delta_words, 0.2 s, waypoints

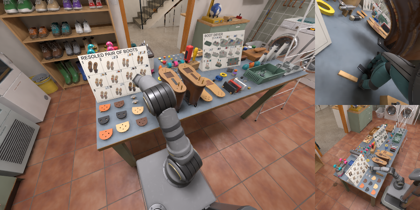R -4 555 526, -2 100 6, 99 1 13, 11, tips 14 23 90, 14 57 91, 5 37 62. Base. Head -22 50. Camera 552, 0 77 64, 100 0 0

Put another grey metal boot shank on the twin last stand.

R left 1 down 3 tipaway 0 close 3t500501500i500496501m500500500 B500500500 E500500
